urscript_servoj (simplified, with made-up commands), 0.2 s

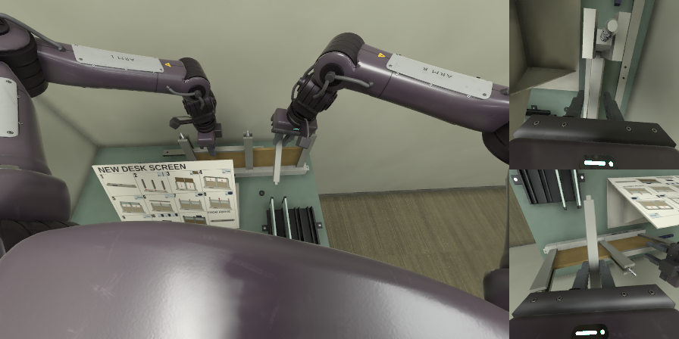R joints 90 25 -93 95 -71 2 -32, 490 5 286, 5 27 -96, -22 94 25, 19. L joints 101 42 -126 97 -61 5 67, 488 237 189, 0 0 -100, 97 24 0, 36. Torso joints 937. Base. Camera 122 14 769, 47 9 -88, 19 -98 0
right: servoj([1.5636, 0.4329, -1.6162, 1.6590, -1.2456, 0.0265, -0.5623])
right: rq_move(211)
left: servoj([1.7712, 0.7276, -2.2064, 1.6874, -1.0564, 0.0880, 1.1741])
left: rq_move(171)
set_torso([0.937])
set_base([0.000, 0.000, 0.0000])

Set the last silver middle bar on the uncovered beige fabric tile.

right: servoj([1.5891, 0.4322, -1.6433, 1.5966, -1.2233, 0.0974, -0.2882])
right: rq_move(255)
left: servoj([1.8387, 0.7444, -2.1912, 1.7336, -1.1091, 0.1204, 1.1947])
set_torso([0.939])
set_base([0.000, 0.000, -0.0004])
